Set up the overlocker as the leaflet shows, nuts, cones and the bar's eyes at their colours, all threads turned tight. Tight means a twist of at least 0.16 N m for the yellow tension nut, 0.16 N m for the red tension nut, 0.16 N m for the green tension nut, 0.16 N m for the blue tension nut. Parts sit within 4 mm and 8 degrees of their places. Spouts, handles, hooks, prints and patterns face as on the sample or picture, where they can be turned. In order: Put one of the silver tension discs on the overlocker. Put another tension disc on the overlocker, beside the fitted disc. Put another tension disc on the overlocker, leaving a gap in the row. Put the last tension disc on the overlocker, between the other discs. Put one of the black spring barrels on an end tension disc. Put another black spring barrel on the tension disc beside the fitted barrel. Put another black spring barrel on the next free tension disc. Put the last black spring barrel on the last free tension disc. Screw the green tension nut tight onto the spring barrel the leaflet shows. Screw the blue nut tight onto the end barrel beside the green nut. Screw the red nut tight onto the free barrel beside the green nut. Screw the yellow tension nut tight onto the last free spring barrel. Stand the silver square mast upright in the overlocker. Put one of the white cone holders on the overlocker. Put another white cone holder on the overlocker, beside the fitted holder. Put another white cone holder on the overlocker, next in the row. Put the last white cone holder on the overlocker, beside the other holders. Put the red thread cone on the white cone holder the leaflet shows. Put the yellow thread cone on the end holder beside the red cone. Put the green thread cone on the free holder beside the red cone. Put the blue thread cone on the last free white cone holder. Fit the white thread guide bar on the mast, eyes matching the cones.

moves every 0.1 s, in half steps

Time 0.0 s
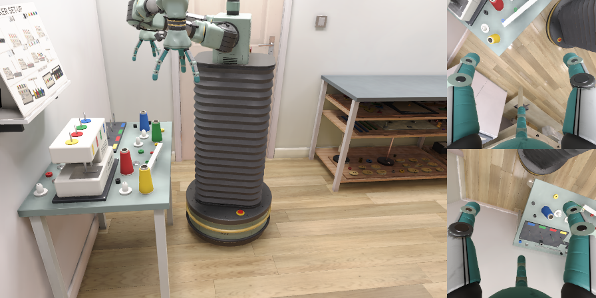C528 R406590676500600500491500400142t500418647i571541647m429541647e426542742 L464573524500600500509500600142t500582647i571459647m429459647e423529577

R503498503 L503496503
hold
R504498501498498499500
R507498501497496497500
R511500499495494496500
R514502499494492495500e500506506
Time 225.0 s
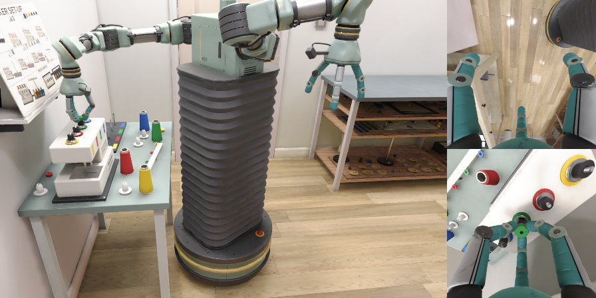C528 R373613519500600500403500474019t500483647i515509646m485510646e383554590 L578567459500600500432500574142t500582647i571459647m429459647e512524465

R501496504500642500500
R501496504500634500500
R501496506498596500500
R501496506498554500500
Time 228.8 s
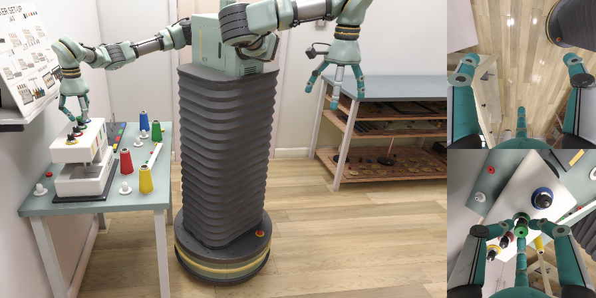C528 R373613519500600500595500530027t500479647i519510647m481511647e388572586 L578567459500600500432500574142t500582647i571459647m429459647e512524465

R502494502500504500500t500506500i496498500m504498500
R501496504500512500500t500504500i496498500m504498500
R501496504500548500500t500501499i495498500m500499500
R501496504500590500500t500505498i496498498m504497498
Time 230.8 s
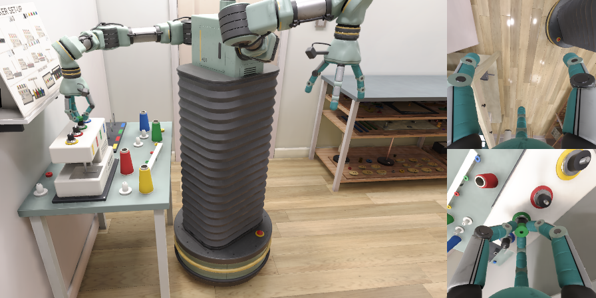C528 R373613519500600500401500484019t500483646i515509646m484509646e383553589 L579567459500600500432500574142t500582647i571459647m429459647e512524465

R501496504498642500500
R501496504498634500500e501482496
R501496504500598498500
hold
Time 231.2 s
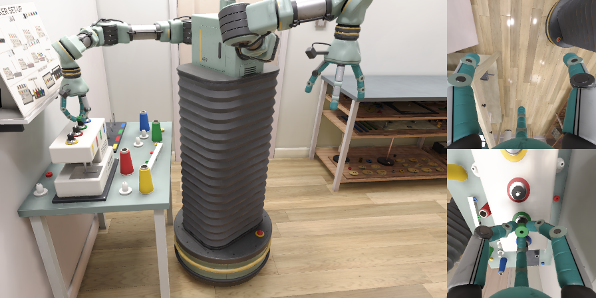C528 R373613519500600500413500550019t500483646i515509646m484509646e383549589 L578567459500600500432500574142t500582647i571459647m429459647e512524465

R501496504500520500500
hold
hold
hold
R501496504498498500500t500507497i492495496m508495496
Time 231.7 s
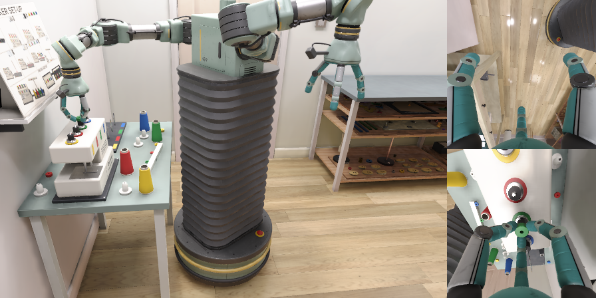C528 R373613519500600500416500554019t500483646i515509646m484509646e383549589 L579567459500600500432500574142t500582647i571459647m429459647e512524465

R501496504498490500500t500499500i499500500m501500500
R501496504500454500500t500498500i501501500m499501500
R500496502500412500500t500498500i502501500m498501500
R502498502500378500500t500497500i503502500m497502500
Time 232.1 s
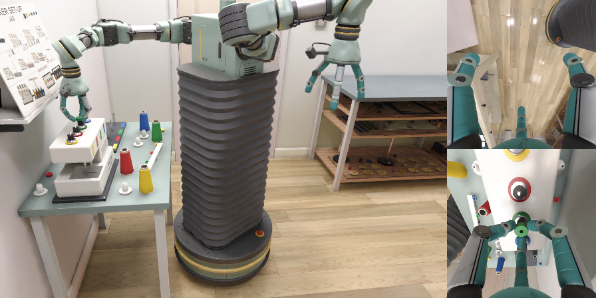C528 R373613519500600500407500536023t500480647i516510647m483510647e383550590 L579567459500600500432500574142t500582647i571459647m429459647e512524465

R503498504500362500500
R501498504500358500500
R501498504500358500500t500498500
R501498504500358500500i501500500
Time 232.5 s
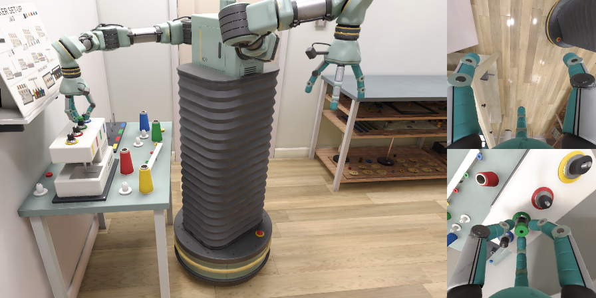C528 R373613519500600500408500460028t500478647i519512647m480511647e383555590 L579567459500600500432500574142t500582647i571459647m429459647e512524465

R501498504500358500500
R501498504500358502500i501500500
R501498504500358502500
R502498502500358500500
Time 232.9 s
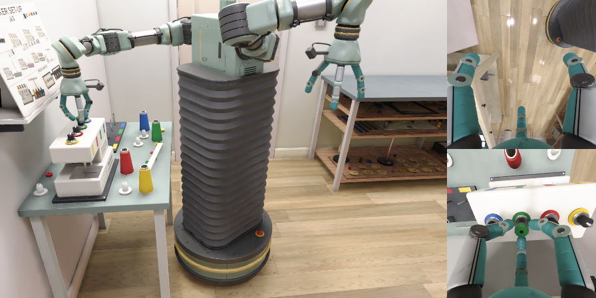C528 R373613519500600500465500406030t500477647i520512647m480511647e383559589 L578567459500600500432500574142t500582647i571459647m429459647e512524465

R502498502500358500500
R502498502500358500500
R501498504500360500500e513536488
R501496504500360500500
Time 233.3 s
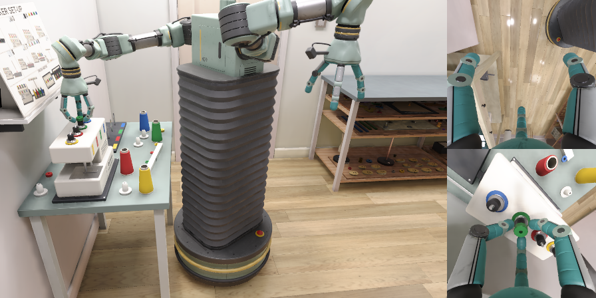C528 R373613519500600500543500410030t500477647i520512647m480511647e384564588 L579567459500600500432500574142t500582647i571459647m429459647e512524465

R501498504500360500500
R501496504500358502500
R501498504500358502500
R501496504500358502500
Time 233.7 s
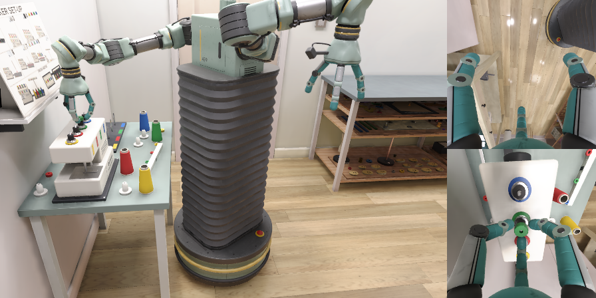C528 R373613519500600500595500468030t500477647i520512647m480511647e386569587 L579567459500600500432500574142t500582647i571459647m429459647e512524465

R501498504500366500500
R501498504500402500500
hold
hold
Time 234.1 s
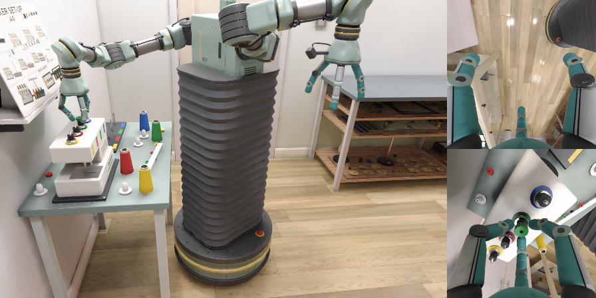C528 R373613519500600500596500528030t500477647i520512647m480511647e387572586 L579567459500600500432500574142t500582647i571459647m429459647e512524465

hold
hold
Rt500505500i496497500m504498500
Rt500506500i495497500m505497500
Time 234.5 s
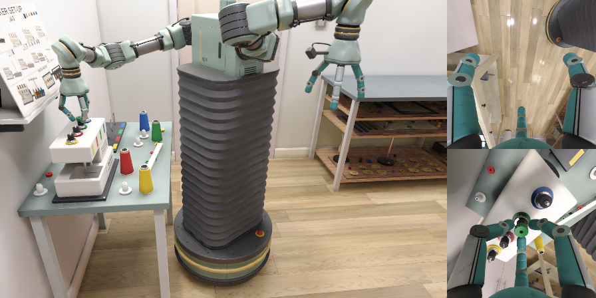C528 R373613519500600500596500530026t500479647i519511647m482511647e387572586 L579567459500600500432500574142t500582647i571459647m429459647e512524465

R501496504498502500500t500506500
R501496504498510500500t500506500i495497500m505497500e505506493
R501496504500548500500t500503498i497498498m504498498
R501496504500590500500t500508496i490494495m510494495
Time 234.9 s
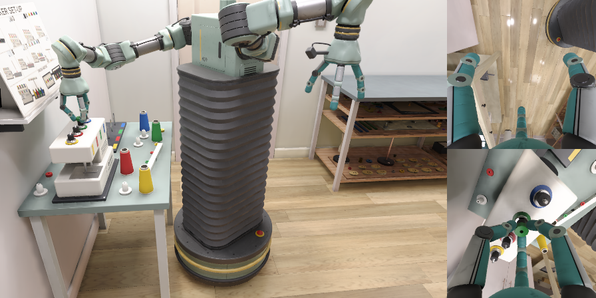C528 R373613519500600500599500517021t500482648i516509647m484510647e387572586 L578567459500600500432500574142t500582647i571459647m429459647e512524465

R501498504500622500500t500513493i485491490m516490490
R501496504498636500500t500515493i483491490m517489490
R501496504498640500500t500514493
R501494504500642498500m516490491e496478501
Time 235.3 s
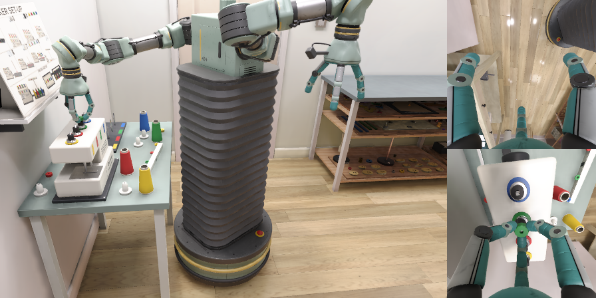C528 R373613519499600500584500445019t500483647i515509646m485509647e386568588 L578567459500600500432500574142t500582647i571459647m429459647e512524465

R501496504500642498500
R503496504500642498500t500513494m516489491
R503496504500642500500
R503496504500642500500
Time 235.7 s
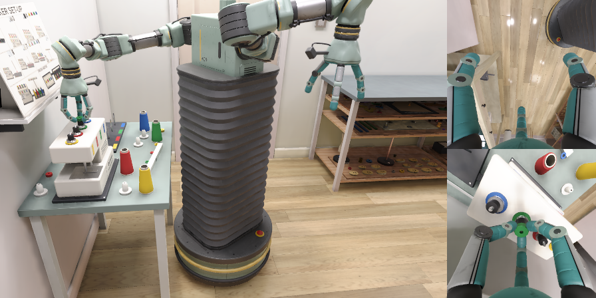C528 R373613519500600500519500402019t500483646i515509646m485509647e384564589 L578567459500600500432500574142t500582647i571459647m429459647e512524465

R501496504498642500500
R501494504498642500500
R503496504498642500500
R503496504500640500500
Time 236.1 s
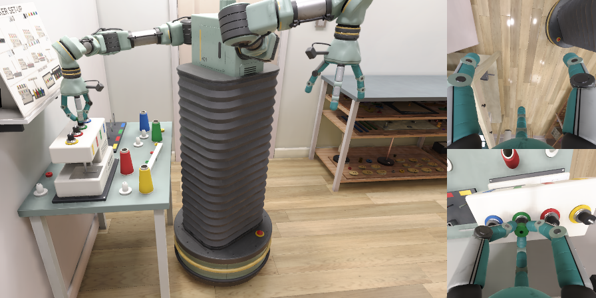C528 R373614519499600500442499418019t500483646i515509646m485509647e383558589 L578567459500600500432500574142t500582647i571459647m429459647e512524465

R503496504500640498500
R501496504500640498500
R501496504498642498500
R501496504498642500500
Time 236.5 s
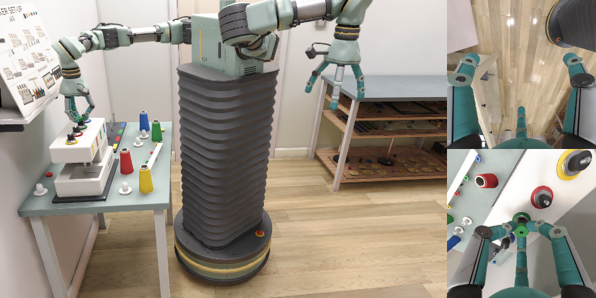C528 R373614519500600500401500484019t500483646i515509646m485509647e383553590 L578567459500600500432500574142t500582647i571459647m429459647e512524465

R501496504498642500500
R501496504500634500500e503482494
R501496504500598500500
hold
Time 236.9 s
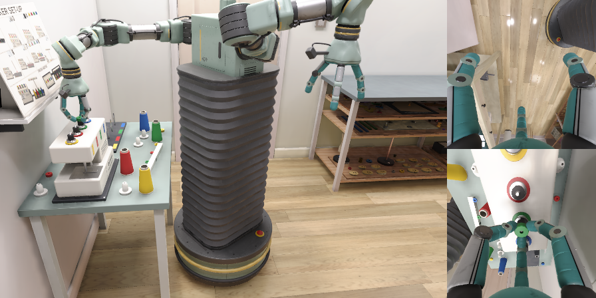C528 R373614519500600500413500550019t500483646i515509646m485509647e383549590 L579567459500600500432500574142t500582647i571459647m429459647e512524465

R500496502500520500500t500511495i487492493m514490492
Rt500509496i489493495m511492494
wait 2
Ri489493494
hold
R502496502t500510496i488493494m512491493
Rt500511495i487492493m513491492
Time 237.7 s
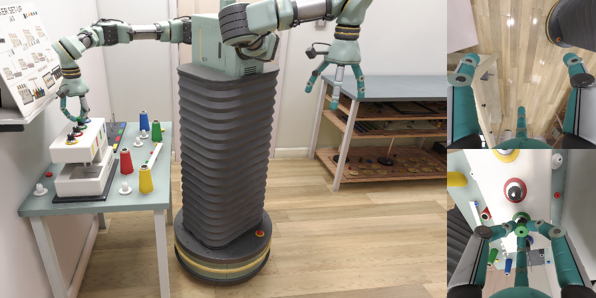C528 R373614519500600500416500554019t500483647i515509647m484509647e383549589 L578567459500600500432500574142t500582647i571459647m429459647e512524465

hold
Rt500512494i486491492m515490491
Rt500513494i484490491m516489490
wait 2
Rt500507497i492495496m509494496
R500496502500490500500t500500499i500500501m501500500
R500496502500454500500t500498500i501501500m499501500
R500496502500410500500t500497500i502501500m498501500
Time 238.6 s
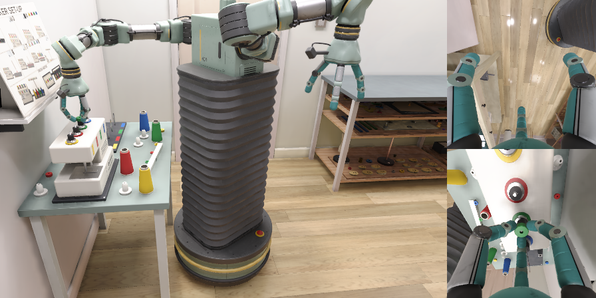C528 R373613519500600500412500548022t500481647i516510647m483510647e383549589 L578567459500600500432500574142t500582647i571459647m429459647e512524465

R500496502500378500500t500497500i504501499m497502499
R501498504500364500500t500497500
R501498504500360500500i503501500
R501500506500358500500t500498500
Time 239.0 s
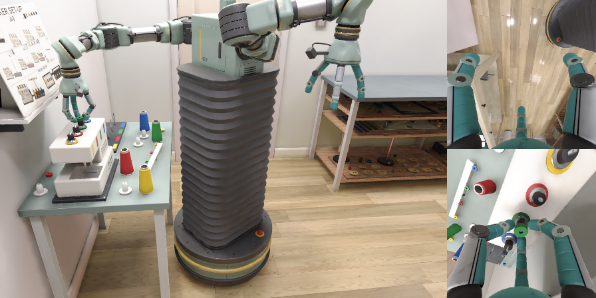C528 R373613519500600500402500479028t500478647i519511646m480512646e383554589 L579567459500600500432500574142t500582647i571459647m429459647e512524465

R501498504500358500500
R501498504500358500500
R500496502500358500500
R503498504500358500500
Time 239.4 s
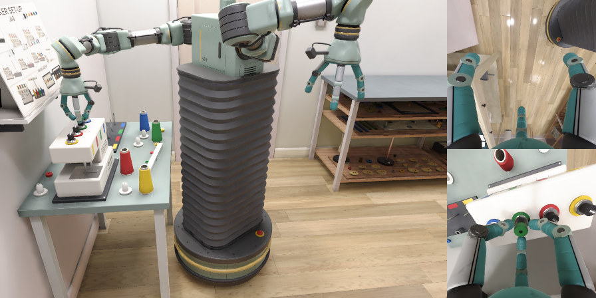C528 R373613519500600500447500415030t500477647i520511647m480512646e383558589 L579567459500600500432500574142t500582647i571459647m429459647e512524465

R503498504500358500500
R501498504500358500500
R501498504500358500500
R501498504500358500500
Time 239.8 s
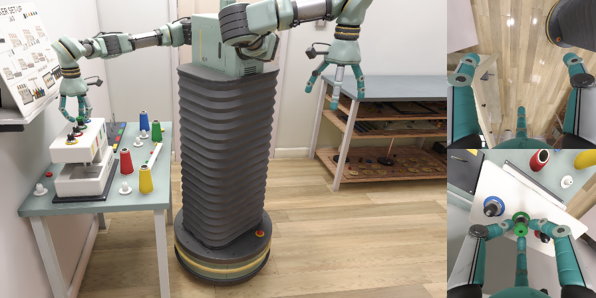C528 R373613519500600500524500403030t500477647i520511647m480512646e384563588 L579567459500600500432500574142t500582647i571459647m429459647e512524465

R501498504500358500500e515538488
R501498504498358500500
R500498502498358500500
R500498502500360502500
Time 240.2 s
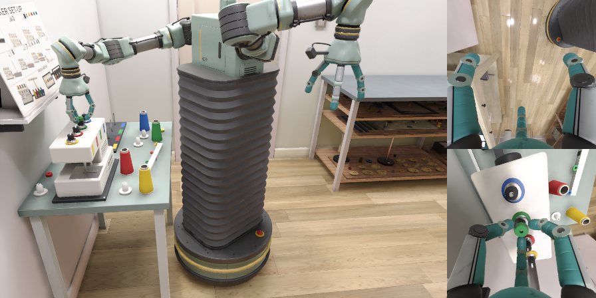C528 R373613519501600500587499450030t500477647i520511647m480512646e386568587 L579567459500600500432500574142t500582647i571459647m429459647e512524465

R501496504500358502500
R501496504500366502500
R503496504500402500500
R503498504
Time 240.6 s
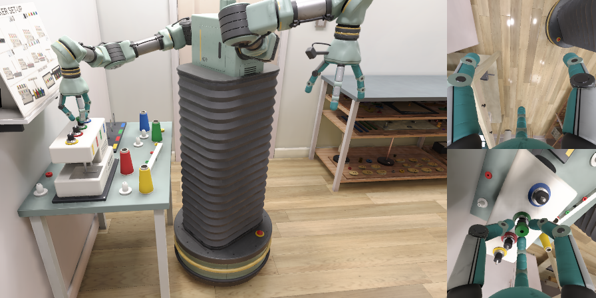C528 R373613519500600500598500522030t500477647i520511647m480512646e387572586 L579567459500600500432500574142t500582647i571459647m429459647e512524465

hold
hold
hold
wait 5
R501496506t500505500i495497500m504498500
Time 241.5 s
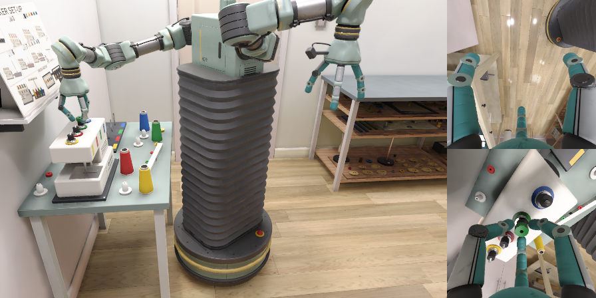C528 R373613519500600500596500530030t500477647i520511647m480512646e388572586 L579567459500600500432500574142t500582647i571459647m429459647e512524465

hold
R501496506498502500500t500505500m504498500
R501496504498510500500t500505500i495497500m504497500
R501498504500548500500t500505498i493496497m506496498
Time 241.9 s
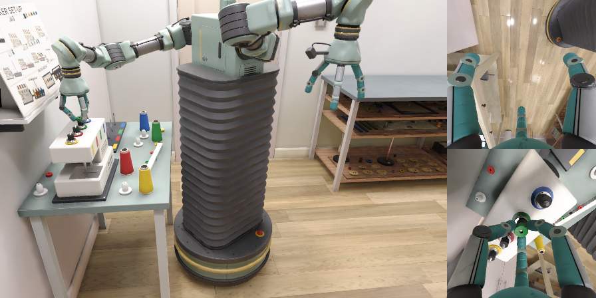C528 R373613519500600499596500528022t500481647i516509647m483510647e387572587 L579567459500600500432500574142t500582647i571459647m429459647e512524465

R501498504500590500500t500516492i479488487m520488488
R501498504500622500500t500525484i469482475m531482476e496482499
R501498504500636500500t500528482i466480471m533480472
R500496502500640500500m532480474
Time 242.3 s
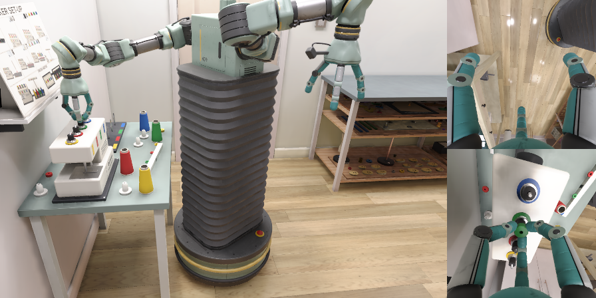C528 R373614519500600500596500472017t500483646i513509646m486510645e386569587 L578567459500600500432500574142t500582647i571459647m429459647e512524465

R501494504498642500500i468480473
R501494504498642500500m531480475
R501494504498642500500
R501496504500642498500
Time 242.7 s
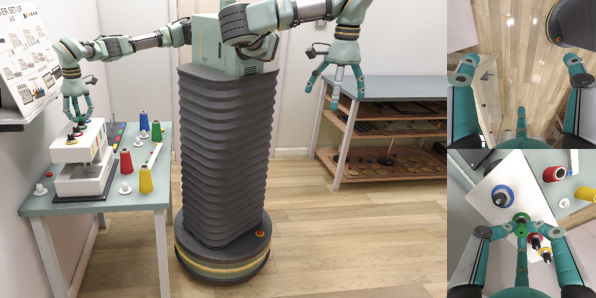C528 R373614519500600500547500412017t500484646i513509646m486510645e384564589 L578567459500600500432500574142t500582647i571459647m429459647e512524465

R501496504500642498500
R501496504500642500500e499480496
R501496504500642500500
R501496504498642500500
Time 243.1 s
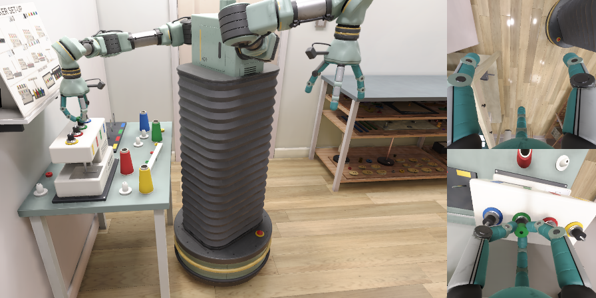C528 R373614519500600500469500405017t500484646i513509646m486510645e384560589 L579567459500600500432500574142t500582647i571459647m429459647e512524465

R501496504498642500500t500526484i468479473m530479475
R501496504498640500500
R501496504500640500500
R501496504500642500500
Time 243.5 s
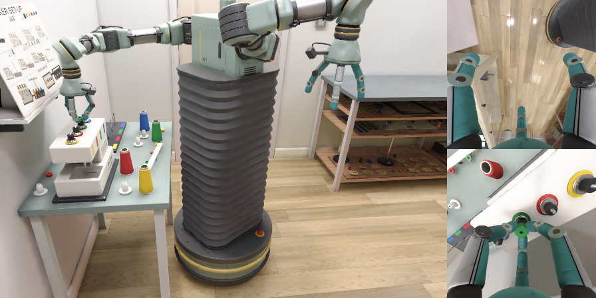C528 R373614519500600500411500455017t500484646i514508646m487511645e383555590 L578567459500600500432500574142t500582647i571459647m429459647e512524465

R501496504500642500500
R503496504500642500500m528477475
R503496504498636500500
R500496502498598500500t500527483i464484472m525475476
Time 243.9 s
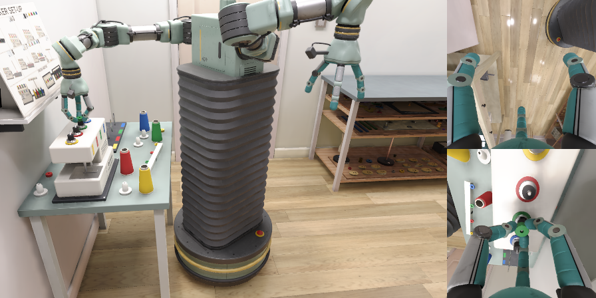C528 R373614520500600500405500532018t500483646i518504646m490512645e383550590 L578567459500600500432500574142t500582647i571459647m429459647e512524465

R500496500498556500500i462487472m524475477
Ri461490471m522472477
Ri461492473
Rt501526484m521470476
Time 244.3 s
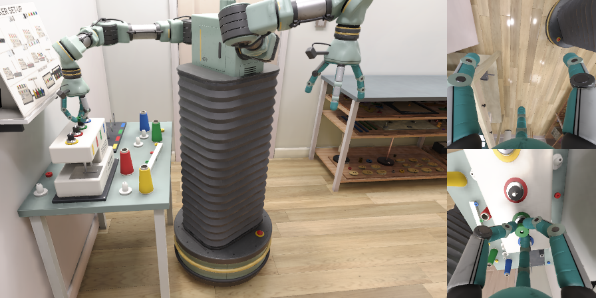C528 R373614519500600500416500554017t500484645i517501645m491513645e383549590 L578567459500600500432500574142t500582647i571459647m429459647e512524465

hold
Rt500514493i478494488m512483490
R500494502500498500500t500501500i500499500m501500500
Rt500499500i501501500m499501500
R500496502500498500500t500498500i502502500m498501500
R500496502500474500500t500497499i502502499m497500499
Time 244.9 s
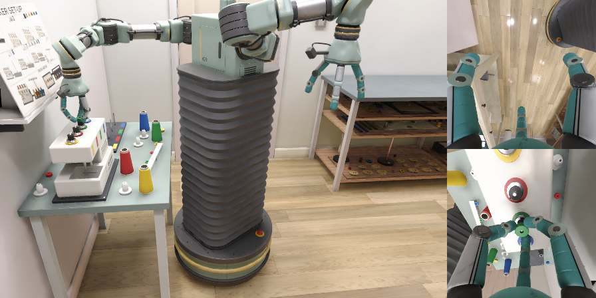C528 R373613519500600500415500553022t500481646i519502646m489516645e383548589 L579567459500600500432500574142t500582647i571459647m429459647e512524465

R501498504500432500500
R501498504500392500500
R501498506500368500500t500501500
R501498504500360500500t500501500
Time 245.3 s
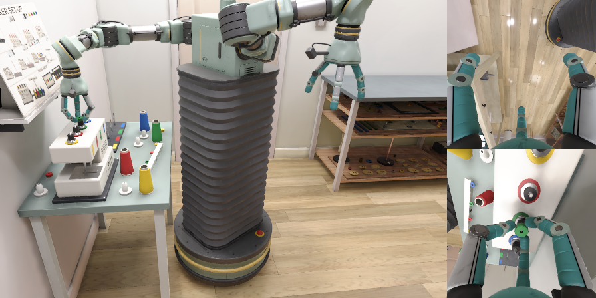C528 R373613519500600500400500508025t500479645i521503645m487515645e383551590 L579567459500600500432500574142t500582647i571459647m429459647e512524465

R501498504500358500500i501502500m499500500
R501498504500382500500t500498501i500505501m496498501
R501498504500426500500i500506501m495498502
R501498504500466500500
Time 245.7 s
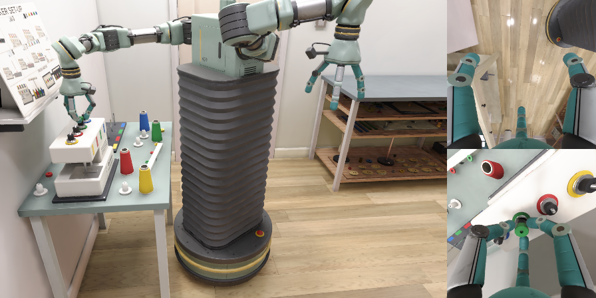C528 R373613519500600500418500443027t500479646i521507646m484514645e383556590 L579567459500600500432500574142t500582647i571459647m429459647e512524465

Rt500499500i500503501m497499501
Rt500499500m498499500
Ri500502500m498499500
Rt500503500i496500500m502497500
Rt500504500i495499500
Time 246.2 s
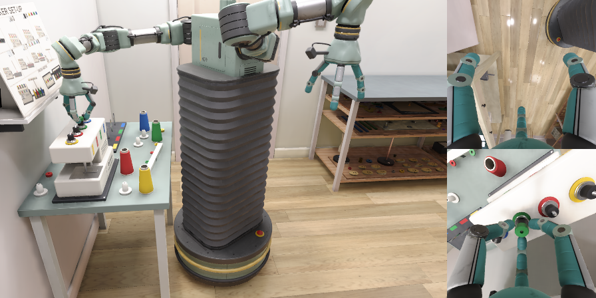C528 R373613519500600500421500439029t500478646i520511646m481512646e383556590 L579567459500600500432500574142t500582647i571459647m429459647e512524465

Rm503497500
Rt500504500i496498500m504497500
Rt500499500i496497500
Rt500501500i499499500m501500500
R501498504500502502500t500511495i486492492m513492493
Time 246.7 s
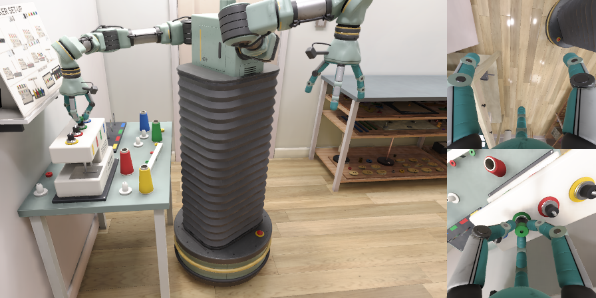C528 R373613519500600500421500439022t500480647i516509647m484510647e383556590 L579567459500600500432500574142t500582647i571459647m429459647e512524465

R501498504500514502500t500522489i474485482m525486483
R501498504500526500500t500521489m525486483
R501496504498536500500
R500496502498538500500t500522487i471485479m525485481
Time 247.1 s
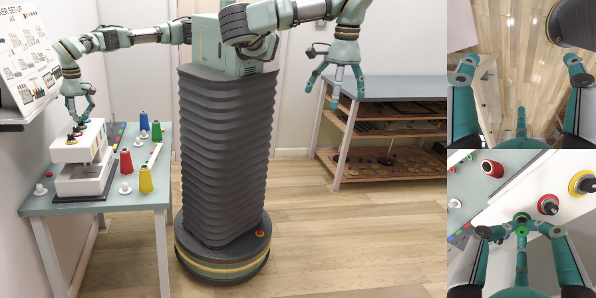C528 R373614519500600500414500448018t500483646i516507646m486509645e383555590 L578567459500600500432500574142t500582647i571459647m429459647e512524465

R502496502500532500500t500524485i468484476m527482478
R500496502500524500500t500527483i465484472m529480475
R500496502500518500500m529479475
R500494502500516500500t500521488i470489480m523481481
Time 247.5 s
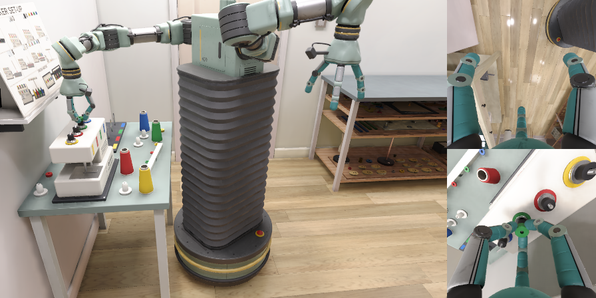C528 R373614519500600500407500462017t500484645i516505645m487511645e383554590 L578567459500600500432500574142t500582647i571459647m429459647e512524465

R500494502500514500500i470490481m523481482
R500494502498516500500t500523486i466489477m525478478
R500494502498522500500t500526484i464488474m528477475
R501494504498530500500m527476475
